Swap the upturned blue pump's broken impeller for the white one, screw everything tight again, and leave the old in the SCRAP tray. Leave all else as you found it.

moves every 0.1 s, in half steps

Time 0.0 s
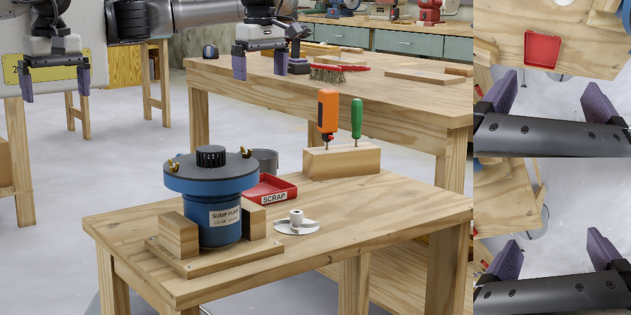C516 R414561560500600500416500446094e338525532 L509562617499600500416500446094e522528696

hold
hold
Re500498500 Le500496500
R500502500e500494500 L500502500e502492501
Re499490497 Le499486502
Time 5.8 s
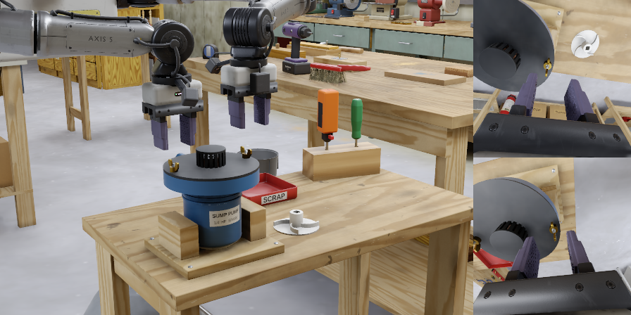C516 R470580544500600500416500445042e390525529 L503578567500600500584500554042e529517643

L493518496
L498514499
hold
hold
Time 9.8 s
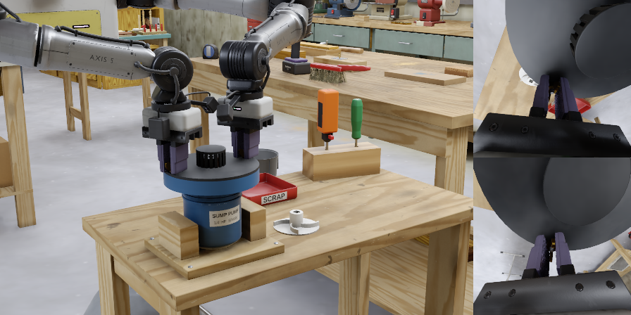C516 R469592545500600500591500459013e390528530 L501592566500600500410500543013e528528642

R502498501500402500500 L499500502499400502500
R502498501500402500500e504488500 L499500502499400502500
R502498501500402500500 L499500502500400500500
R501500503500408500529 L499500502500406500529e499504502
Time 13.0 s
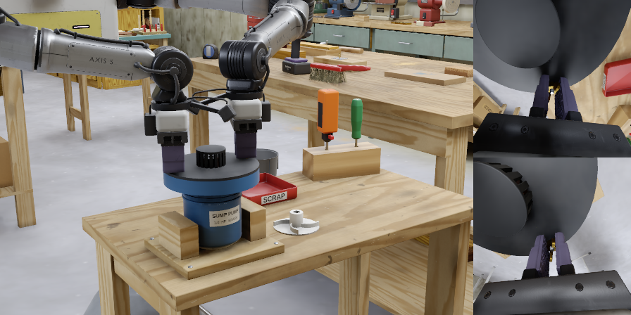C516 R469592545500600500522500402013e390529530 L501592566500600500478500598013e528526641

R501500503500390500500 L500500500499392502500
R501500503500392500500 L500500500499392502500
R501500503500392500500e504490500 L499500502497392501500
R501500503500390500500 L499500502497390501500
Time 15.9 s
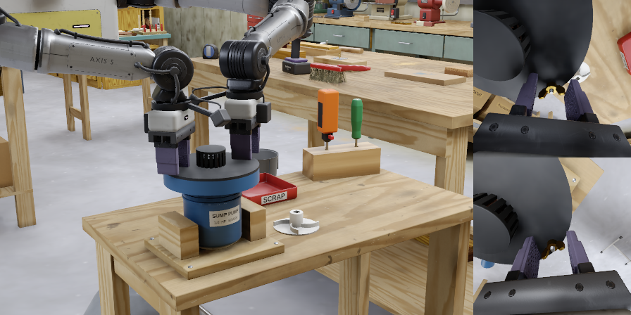C516 R469592545500600500462500407042e390530530 L501592566500600500538500592042e528525641

R500500500500602500460e496506500 L500500500500602500460
R499500502500564500463 L500500500500566500460
R500500500500524500500 L500500500500524500461
R502500501500500500500 L500500500500500500500
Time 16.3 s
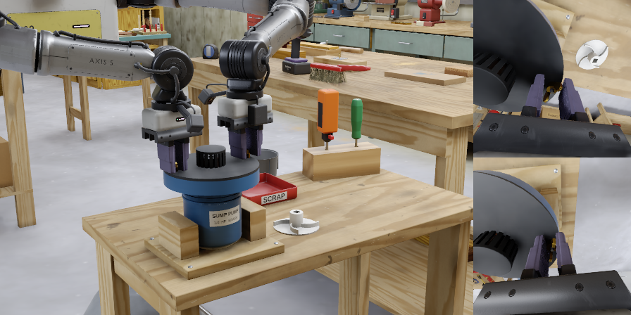C516 R469592545500600500423500437015e390531530 L501592566500600500578500563025e528524641

R501500503500482500500 L500500500500482500500
R501500503500446500500 L500500500500446500500e499498497
R501500503500410500500 L500500500500410500500
R501500503500394500500 L500500500500394500500
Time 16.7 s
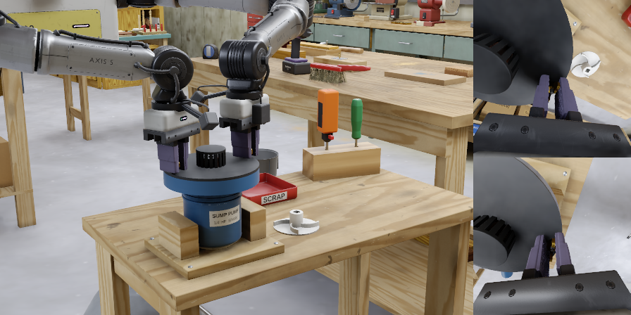C516 R469592545500600500452500412013e390530530 L501592566500600500548500588013e528525641

R501500503500390500500e503490499 L500500500499392502500e501506503
R501500503500390500500 L500500500499392502500
R501500503500392500500 L500500500499392502500
R501500503500392500500e504490500 L500500500499392502500
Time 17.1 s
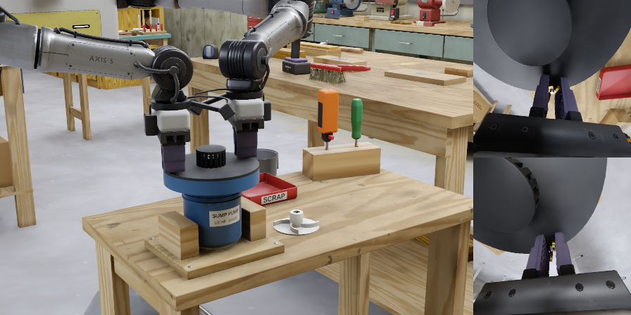C516 R469592545500600500522500402013e390529530 L501592566500600500478500598013e528527641

R501500503500392500500 L502500501497390501500
R501500503500392500500 L501500503497390501500e501502503
R501500503500392500500 L501500503499392502500
R501500503500392500500e504490500 L499500502500392500500
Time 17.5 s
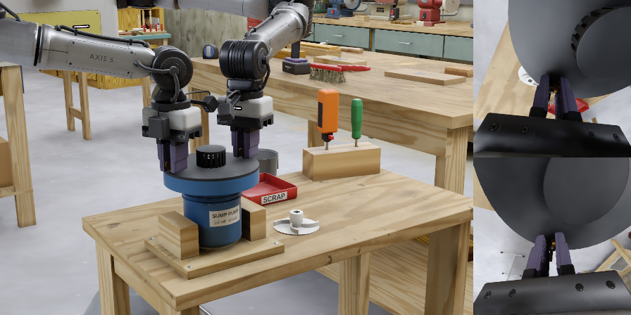C516 R469592545500600500591500459013e390527530 L501592566500600500409500541013e528528642

R501500503500390500500 L499500502500392500500
R501500503500392500500 L499500502500392500500
R501500503500398500529 L499500502499400502529
R501500503500434500500 L499500502499436502500e501500503
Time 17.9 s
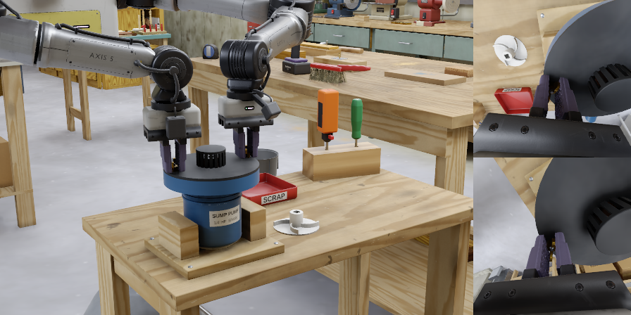C516 R469592545500600500593500538013e391526530 L501591566500600500407500462013e527531642

R501500503500476500500 L499500502500476500500
R501500503500500500500 L499500502500500500500
R499500502500518500500 L498500504500516500500
R498500499500554500500e504496500 L499500502500554500500
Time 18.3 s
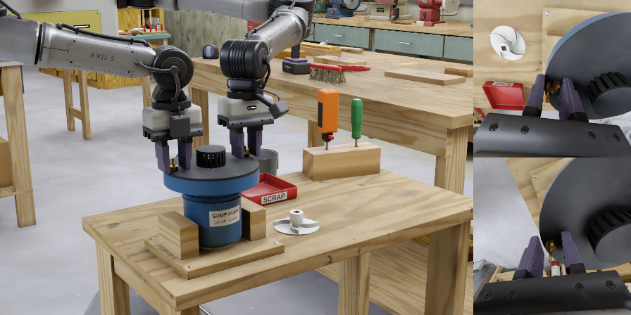C516 R469592545501600500590500543034e391526530 L501591567500600500410500457028e528530642

R499500497500590500500 L500500500500590500500
R501500498500606500500 L501500498501606498500
R500502500500608500500 L500500500501608498500
R500500500500610500500e502502501 L498500499500610500500e500488496
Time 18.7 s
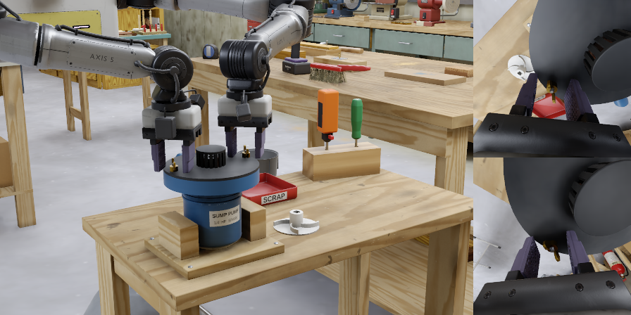C516 R469592545500600500598500480042e390527530 L501592566500600500402500520042e528529642

R500498500500608500500 L500500500500608500500
R500498500500608500500 L501500498500608500500
R500502500500608500500e497506501 L500500500501608498500
R500502500500608500500 L499500502501608498500
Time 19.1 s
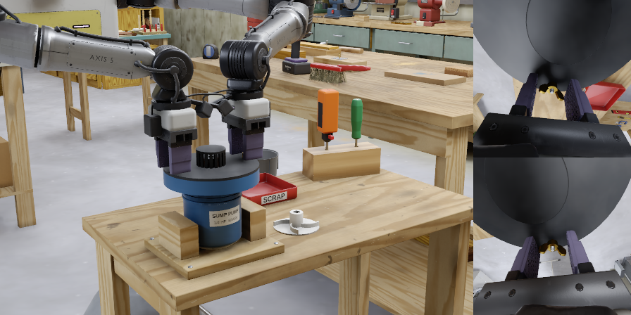C516 R469592545500600500552500414042e390528530 L501592566500600500449500586042e528527641

R500500500500610500500 L500500500500610500500
R500500500500608500500e500504500 L500500500500608500500e501488498
R500500500500608500493 L500500500500608500493
R500500500500608500500 L500498500501608498500
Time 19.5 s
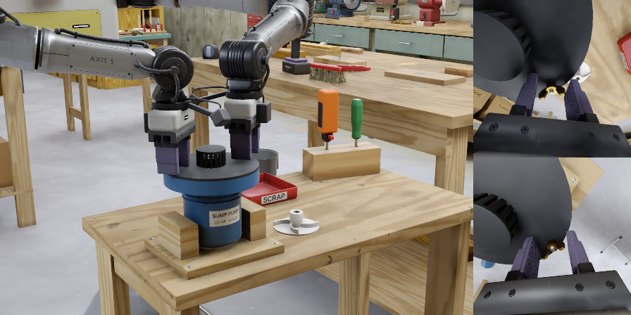C516 R469592545500600500462500408042e390530530 L501592566500600500539500592042e528525641

R500500500500600500460e496506500 L500500500501600498460
R500500500500564500460 L500500500500564500460
R500500500500524500461 L500500500500524500464
R500500500500500500500 L500500500500500500500
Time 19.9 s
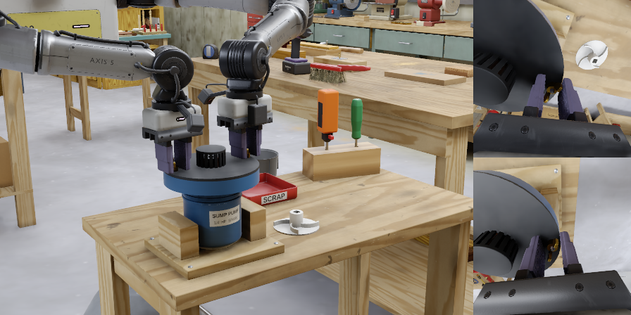C516 R469592545500600500422500437021e390531531 L501592566500600500578500563018e528524641

R500500500500484500500 L500500500500484500500
R501500503500446500500 L500500500500446500500
R501500503500410500500 L500500500499410502500e500502500
R499500502502394501500 L500500500499394502500
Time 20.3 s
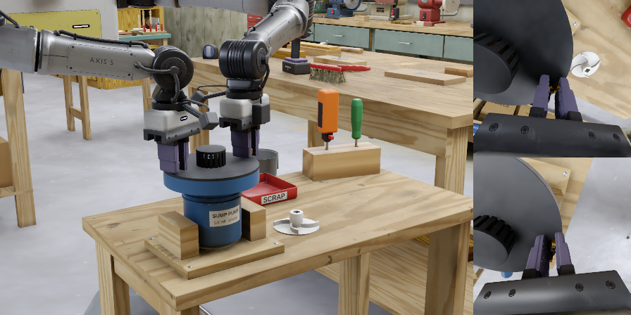C516 R469592545500600500443499418013e390530530 L501591566500600500557500582013e528525641

R499500502502390501500e503488499 L500500500500392500500
R499500502500392500500 L500500500500392500500
R499500502500392500500 L500500500499392502500
R499500502500390500500e503490499 L502500501497390501500e501504503
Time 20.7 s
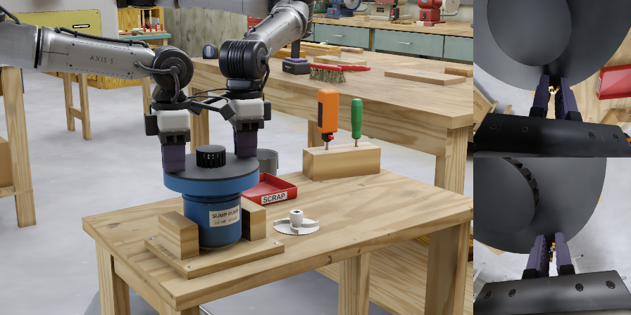C516 R469592545500600500532500405013e390529530 L501591566500600501469500595013e528527641

R499500502500390500500 L502500501497390501500
R499500502500392500500 L501500503500390500500
R499500502500392500500 L501500503500392500500
R499500502500392500500e503490499 L499500502499392502500e500508504
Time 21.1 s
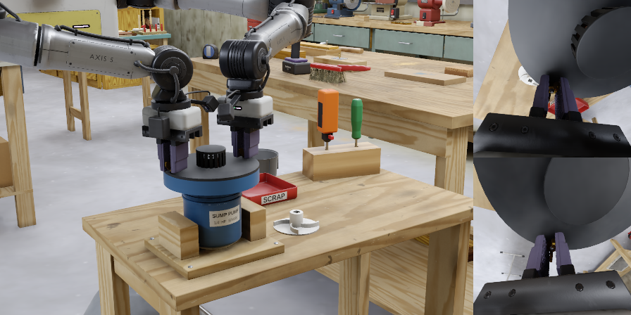C516 R469592545500600500587500450013e390527530 L501591566500600500413500550013e528529642

R499500502500392500500 L499500502499392502500
R499500502500390500500 L499500502500392500500
R499500502500398500500 L499500502500398500500e501502503
R501500503500438500500 L499500502500436500500
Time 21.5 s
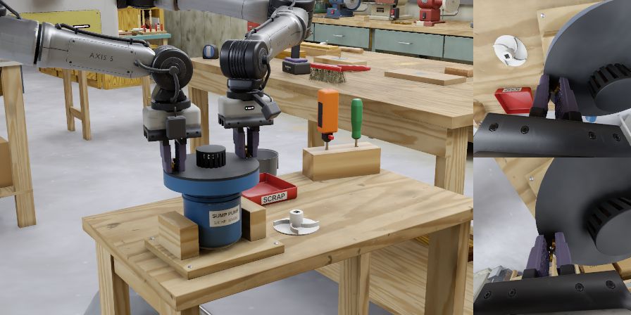C516 R469592545500600500592500538013e391526530 L501591566500600500407500462013e527530642

R501500503500478500500
hold
hold
R499500502500500500529 L499500502500498500529
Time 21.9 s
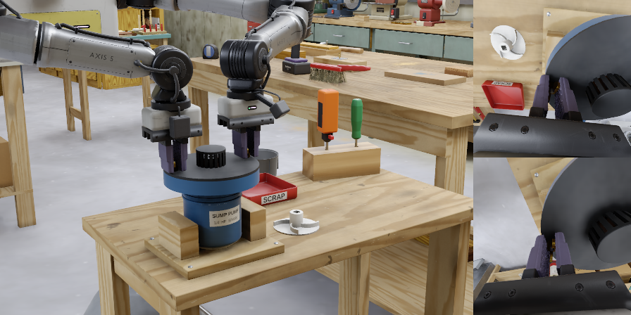C516 R469592545500600500588500547013e391526530 L501591566500600501411500453013e527530642

hold
R501500503500504500500 L499500502500504500500
R501500503500516500500 L499500502500518500500
R500500500500554500500e500496500 L498500504500554500500
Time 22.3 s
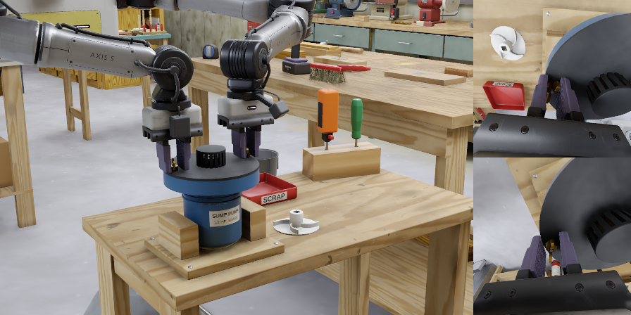C516 R469592545500600500590500543028e391526530 L501591566500600501409500458021e527530642

R499500497500590500500 L499500502500590500500
R501500498500606500500 L501498498500606500500
R500500500500608500500e502504501 L501500498500608500500
R500500500500608500500 L500500500500608500500
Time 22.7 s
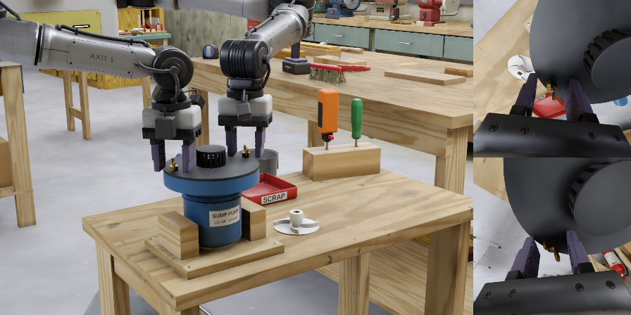C516 R469592545500600500595500470042e391527530 L501591566500600500405500530042e528528642

R500500500500608500500 L500500500501608498500
R500500500500610500500e500504500 L500500500501608498500e500486496
R500500500500610500500 L498500499500608500500
R500500500500608500500 L500500500500608500500
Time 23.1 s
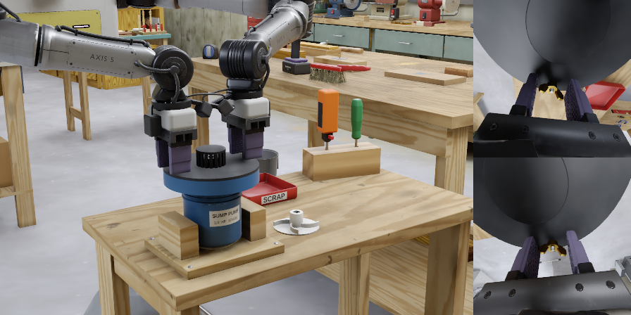C516 R469592545500600500542500409042e390528530 L501591566500600500458500591042e528526641

R498500499500608500500e500504500 L499500502500608500500
R500500500500608500500 L500500500500610500500
R500498500500608500493 L501500498501608498493e500488496
R500500500500608500500 L500500500501608498500
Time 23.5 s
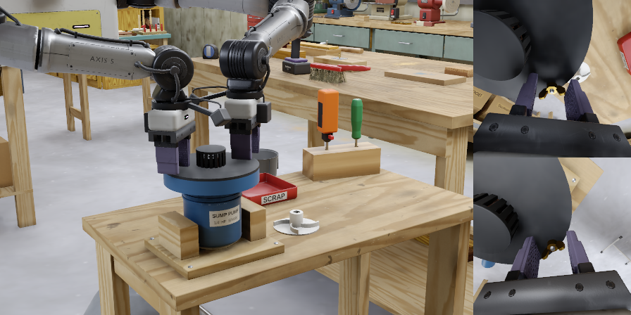C516 R469592545500600500462500408042e390530530 L501591566500600500538500592042e528525641

R500500500500600500460 L500500500500602500460
R499502502500564500460e500502500 L500500500500564500461
R500500500500524500460 L500500500500524500500
R501498498500500500464 L500500500500500500500
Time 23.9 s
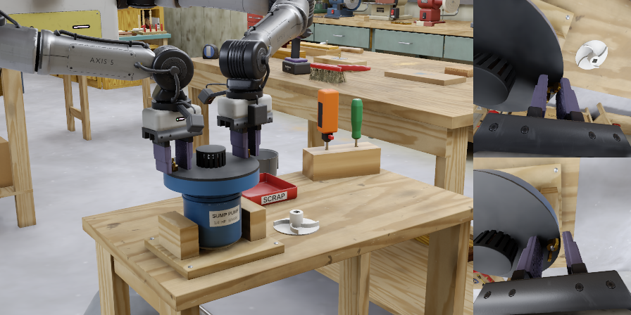C516 R469592545500600500422500437027e390530530 L501591566500600500578500563014e528524641

R500500500500484500500 L500498500500482500500
R499500502500446500500 L500498500500446500500e500498500
R501500503500410500500 L500498500500410500500
R501500503500394500500 L500498500499394502500
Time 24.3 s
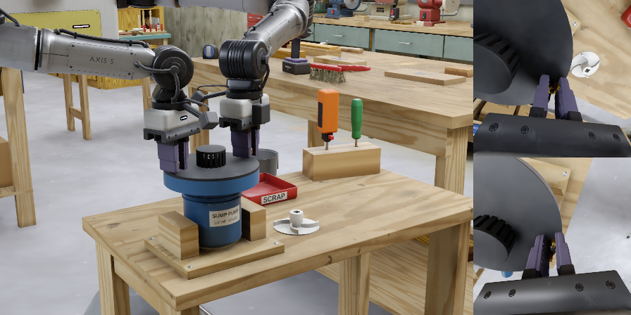C516 R469591545500600500443500418013e390530530 L501591566500600500557500582013e528525641

R501500503500390500500e501490498 L500498500499392502500e499504502
R499500502500390500500 L500498500500392500500
R499500502502392501500 L500498500500392500500
R499500502502392501500e504492500 L502498501497392501500
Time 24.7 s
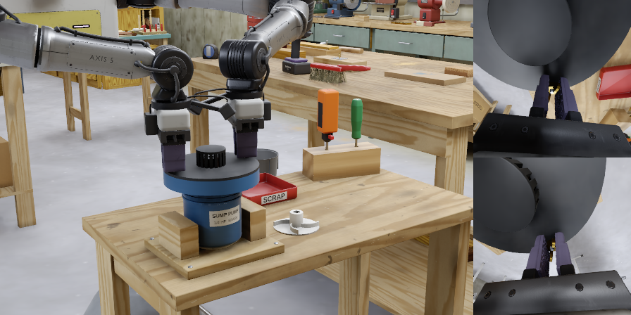C516 R469591545500600500532500405013e390528530 L501591566500600501468500595013e528526641

R501500503500390500500 L502498501497392501500
R501500503500390500500 L501498503500390500500e501502503
R499500502500392500500 L501498503500390500500
R499500502500392500500e504492500 L499498502499392502500
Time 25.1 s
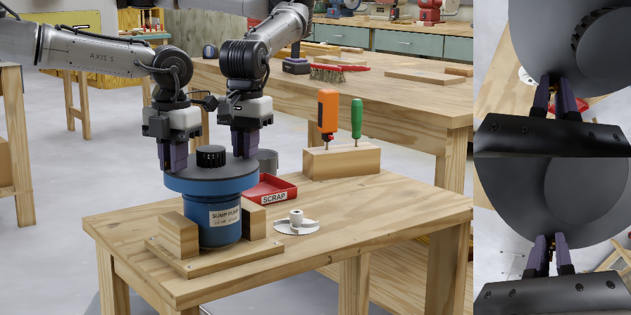C516 R469591545500600500587500450013e390527530 L501591566500600500413500550013e528528641

R499500502500392500500 L499498502499392502500
R501500503500390500500 L499498502499390502500
R501500503500398500529 L499498502500398500529
R501500503500436500500e502494501 L498498504500436500500e503498504
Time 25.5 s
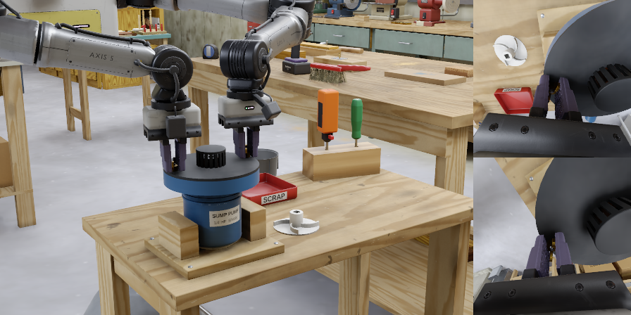C516 R469591545500600500593500538013e391526530 L501591566500600500407500462013e527531642

R499500502500476500500 L498498504499476502500
R501500503500500500500 L498500504500500500500
R500500500500518500500 L499500502500518500500
R501500498500554500500 L498500499500556500500
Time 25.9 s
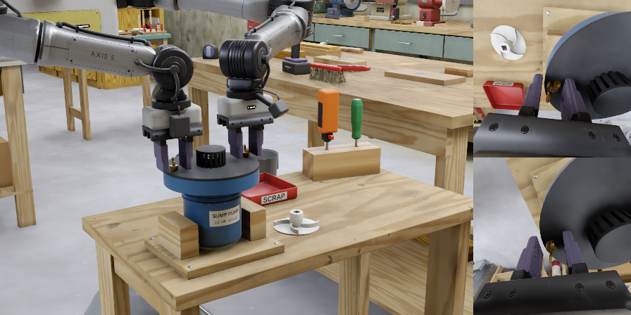C516 R469591545500600500591500543037e391526530 L501591567500600500410500457033e527530642

R499500497500590500500e500502500 L500500500500590500500
R500500500500606500500 L500500500500606500500
R500500500500608500500 L500500500501608498500
R500502500500608500500e502504501 L500500500501608498500
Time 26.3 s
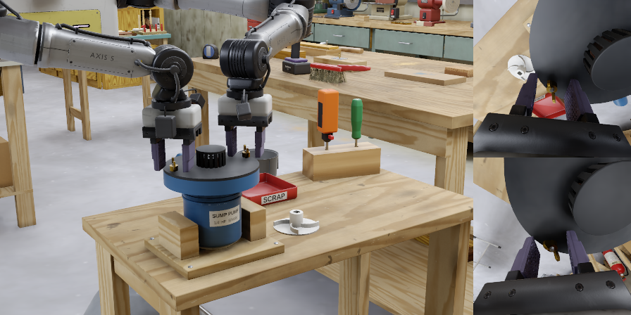C516 R469591545500600500595500470042e391527530 L501591566500600500405500530042e528529642

R500500500500608500500 L500500500500610500500
R500498500500608500500 L500500500500608500500e502484496
R500500500500608500500 L500500500501608498500
R500500500500610500500e502502501 L500500500501610498500
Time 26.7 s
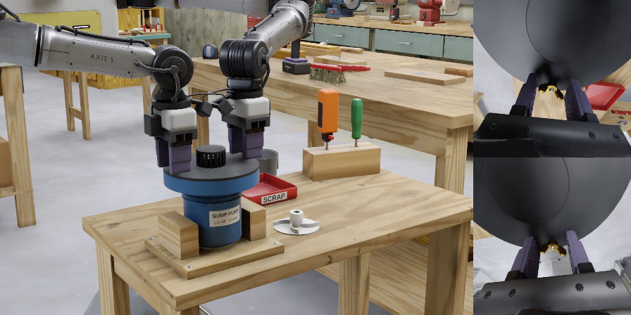C516 R469591545500600500543500410042e390528530 L501591566500600500458500591042e528526641

R500500500500610500500 L500500500500608500500
R500500500500608500500 L500498500500608500500
R500502500500608500493 L500500500501608498493
R500500500500608500500e497508501 L500500500501608498500
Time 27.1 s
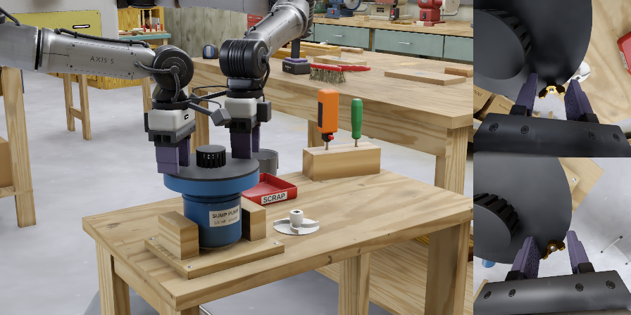C516 R469592545500600500472500404042e390530530 L501591566500600500529500596042e528525641

R500500500500600500460 L500500500500600500460
R500500500500564500460 L500500500500564500461
R500500500500524500460 L500500500500524500500
R500500500500500500467 L500500500500500500500
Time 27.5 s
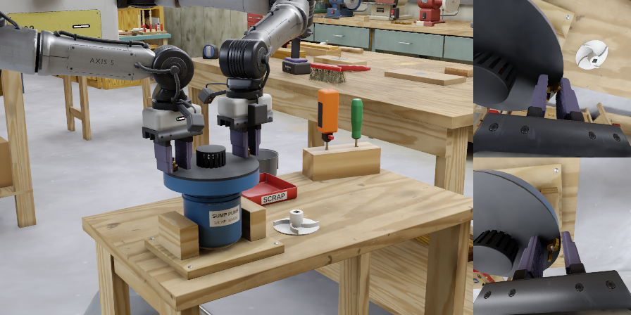C516 R469591545500600500423500437024e390531531 L501591566500600500578500563014e528524641

R500500500500484500500 L500500500500484500500
R499500502500446500500e501490498 L500500500500446500500e499498497
R499500502500410500500 L500500500500410500500
R501500503500394500500 L500500500500394500500
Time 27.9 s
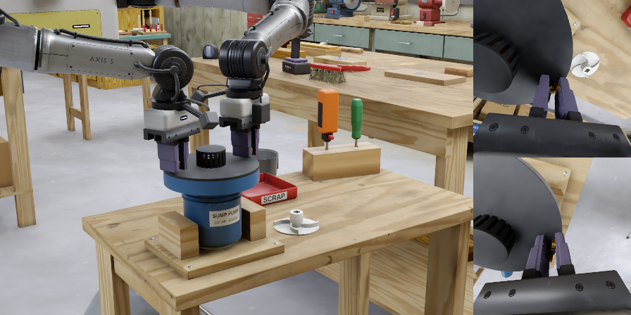C516 R469591545500600500452500412013e390530530 L501591566500600500548500588013e528524641

R501500503500392500500e503490499 L500500500499392502500e499506502
R501500503500392500500 L500500500499392502500
R499500502500392500500 L500500500500392500500
R499500502500392500500e503492499 L502500501499392502500
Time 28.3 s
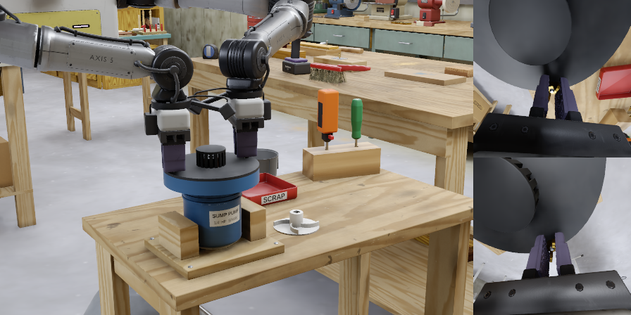C516 R469591545500600500532500405013e390528530 L501591566500600501468500595013e528526641

R499500502502390501500 L502500501497392501500
R501500503500390500500 L501500503498392499500e501502503
R499500502500392500500 L501500503500390500500
R499500502500392500500e503490499 L501500503500390500500
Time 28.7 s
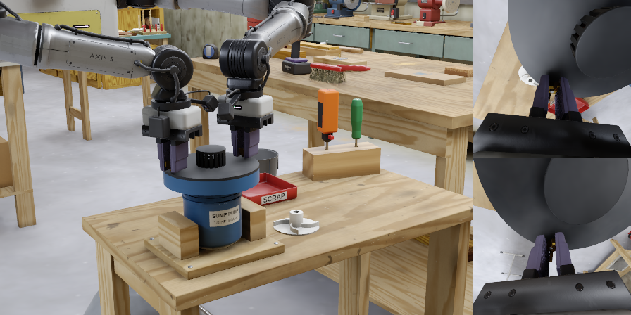C516 R469591545500600500591500459013e390527530 L501591566500600500409500541013e528528641

R499500502500390500500 L499500502500392500500
R499500502500392500500 L499500502499392502500
R501500503500400500500 L499500502497400501500e500506504
R501500503500436500500 L498500504500436500500
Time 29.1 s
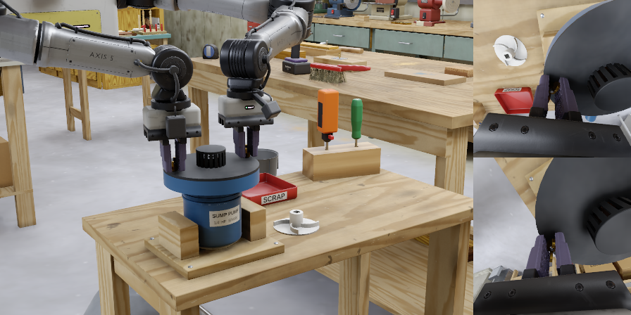C516 R469591545500600500596500529013e391526530 L501591566500600500404500471013e527530642

L498500504500478500500
hold
hold
R499500502500498500529 L498500504500500500529
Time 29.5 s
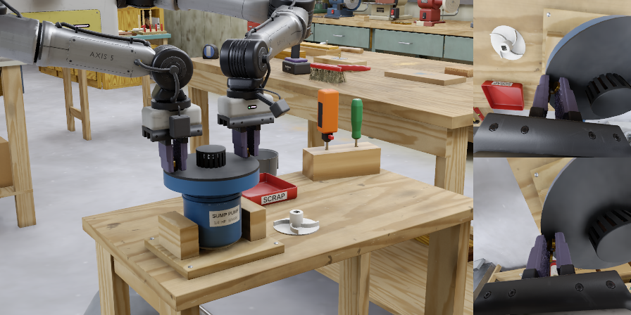C516 R469591545500600500588500547013e391526530 L501591566500600500412500453013e527530642

L498500504500498500500
R501500503500504500500 L498500504500504500500
R501500503500516500500 L498500504500518500500
R500500500500554500500 L499500502500554500500
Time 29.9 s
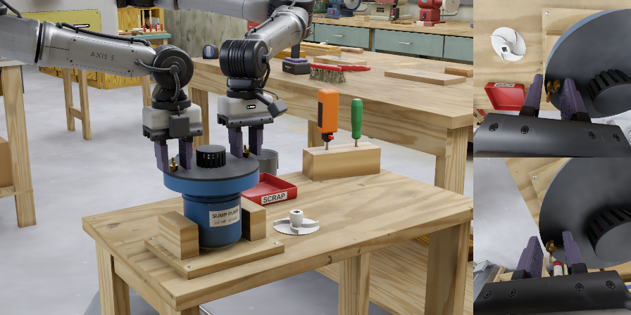C516 R469591545500600500593500538036e391526530 L501591567500600500407500462032e528530643

R499500497500590500500e498502499 L499500497501590498500
R499500497500606500500 L499500497501606498500
R500500500500608500500e500500500 L500500500502610501500e502484496
R500500500500608500500 L502500501502608501500
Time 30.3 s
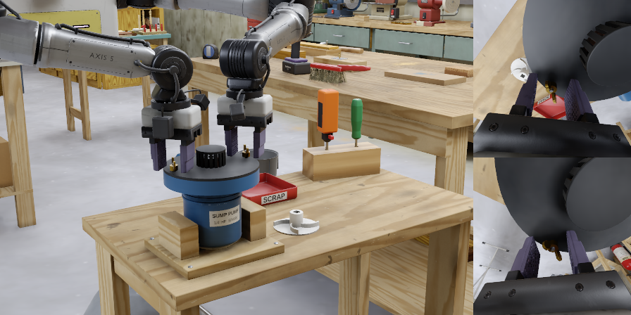C516 R469591545500600500592500460042e391526530 L501591566500600500408499540042e528528642

R502498501500608500500 L500500500501608498500
R500500500500608500500e502502501 L498500499501608498500
R500500500500610500500 L500500500500608500500
R500500500500608500500 L502498501500608500500
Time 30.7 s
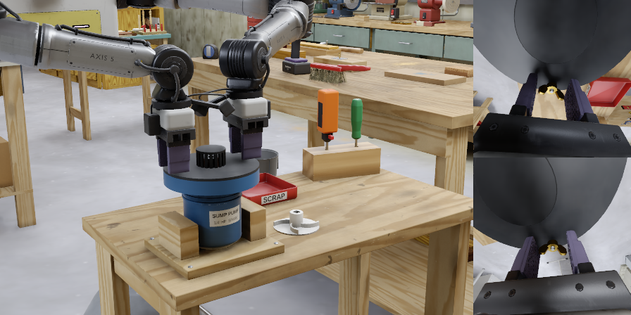C516 R469591545500600500532500405042e391527530 L501591566500600500467500594042e528527641

R500500500500608500500 L502500501500608500500e501488498
R498500499500608500500 L498500499500608500500
R500500500500608500493e500502500 L498500499501610498493
R500500500500608500500 L500500500501610498500
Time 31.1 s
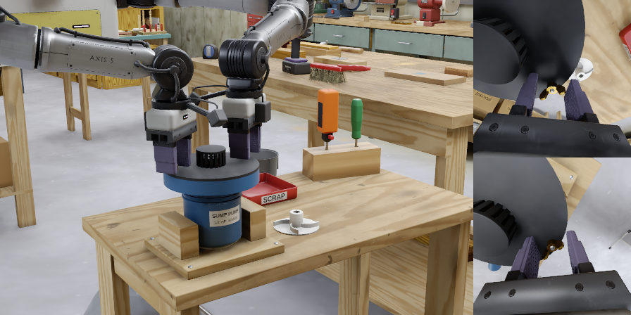C516 R469591545500600500453500412042e390529530 L501591566500600500548500588042e528525641

R500500500500602500460 L502500501500600500460
R500500500500564500460 L502500501500564500460
R500500500500524500460 L500500500500524500460
R500500500500500500465 L498500499500500500465
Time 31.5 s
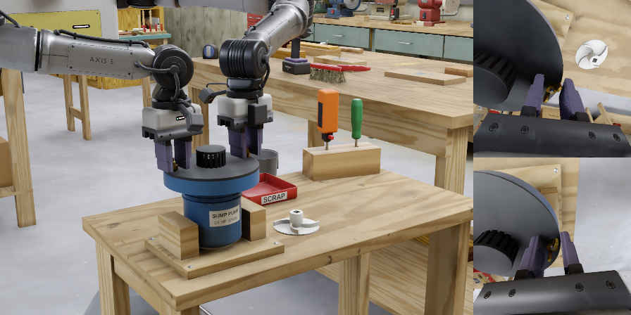C516 R469591545500600500422500437022e390530530 L501591566500600500578500563022e528524641

R500500500500482500500 L500500500500482500500e499496497
R501500503500446500500 L500500500500446500500
R501500503500410500500 L500500500500410500500
R501500503500394500500e501490498 L500500500499394502500e501504503
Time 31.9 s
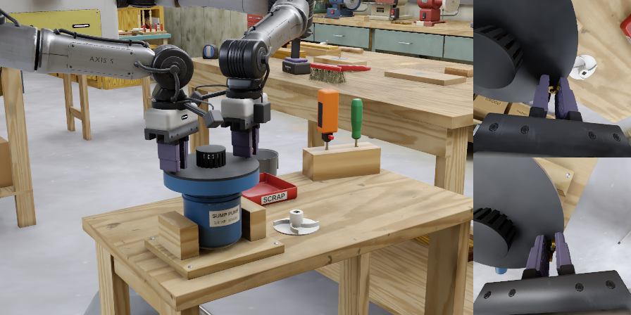C516 R469591545500600500452500412013e390530530 L501591566500600500548500588013e528525641

R501500503500392500500 L500500500499392502500
R501500503500392500500 L500500500500392500500
R501500503500390500500e504490500 L500500500500392500500
R501500503500390500500 L500500500498392499500
